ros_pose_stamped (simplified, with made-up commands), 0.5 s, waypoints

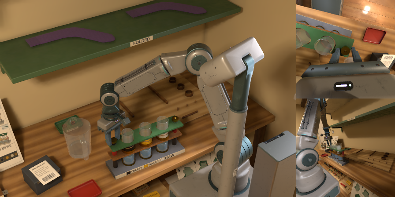R 387 341 181, 0 0 -100, -30 95 0, 37. Base. Camera -764 872 1328, 68 -41 -60, -53 -85 -1
pose: {position: {x: 0.3865, y: 0.3409, z: 0.1811}, orientation: {x: -0.154, y: 0.988, z: -0.001, w: 0.002}}
gripper: {position: 0.0372}
base: {forward: 0.0000, left: 0.0000, turn_left: 0.000}

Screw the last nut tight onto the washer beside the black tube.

pose: {position: {x: 0.3870, y: 0.3406, z: 0.1808}, orientation: {x: 0.253, y: 0.967, z: -0.001, w: 0.001}}
gripper: {position: 0.0220}
